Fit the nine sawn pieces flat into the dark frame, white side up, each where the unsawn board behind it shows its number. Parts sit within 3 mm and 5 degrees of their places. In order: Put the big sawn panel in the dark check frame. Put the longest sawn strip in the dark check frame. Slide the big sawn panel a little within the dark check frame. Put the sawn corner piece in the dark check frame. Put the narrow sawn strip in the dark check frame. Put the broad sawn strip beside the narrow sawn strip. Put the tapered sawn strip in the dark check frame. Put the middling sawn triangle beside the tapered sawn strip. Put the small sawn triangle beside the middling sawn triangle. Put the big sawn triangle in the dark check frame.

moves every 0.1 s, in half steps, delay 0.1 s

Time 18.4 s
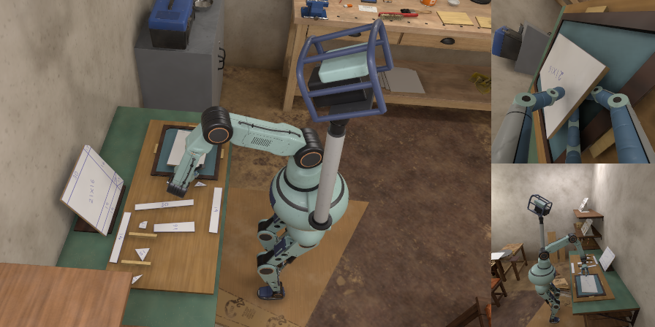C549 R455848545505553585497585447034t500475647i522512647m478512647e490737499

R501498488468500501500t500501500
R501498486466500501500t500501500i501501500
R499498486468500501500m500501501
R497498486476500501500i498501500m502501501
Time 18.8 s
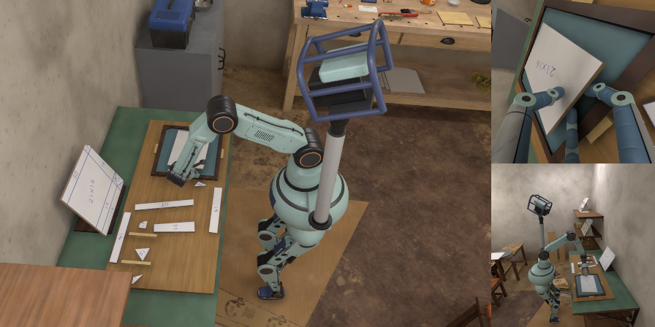C549 R456848543504569572496572431036t500476647i525511646m475511646e494730503

R497498484486500501500m503501501
R499496488492500500500i497500500m504500500
R500490492494500500500i497501501m504501500
R500470498490500500500i497501501
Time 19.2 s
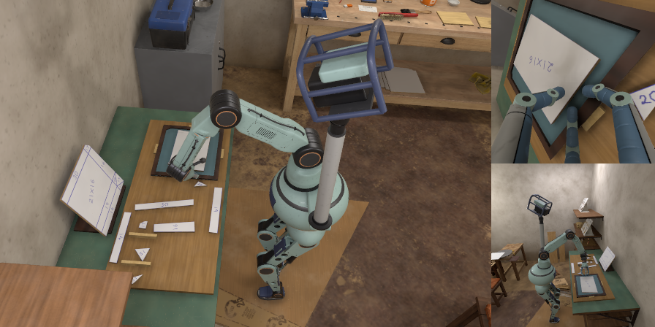C549 R455847540503577564495564423032t500477647i522512647m479512647e497724505

R500448504484500501500i498500500m501500500
R500434510480500501500
R501434512478500501500
R500458508
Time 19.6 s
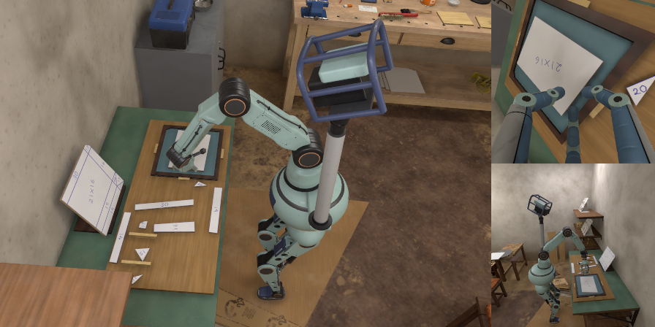C549 R455836541502584554495554416031t500477647i520512647m480512647e504715508

R500486502496500500500i500499500
hold
hold
hold
